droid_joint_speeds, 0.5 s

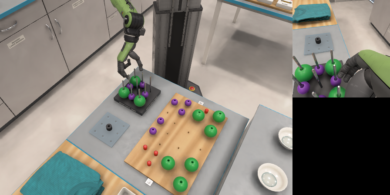R joints -33 30 126 -66 106, 325 -290 94, 36 37 -86, 32 -91 -26, 54, tips 15 12 125, 24 81 126, 6 81 126, -10 40 66. Torso joints 844. Base. Camera 1062 -321 843, -61 7 -79, 12 99 0

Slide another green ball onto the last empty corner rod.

[0.07, 0.12, 0.44, -0.63, 0.31, 0.44, 0.000, 0.000, 0.000, 0.000, 0.000, 0.000, 0.000, 0.000, 0.000, 0.000, 0.000, 0.000, 0.000, 0.000, 0.000, 0.000]
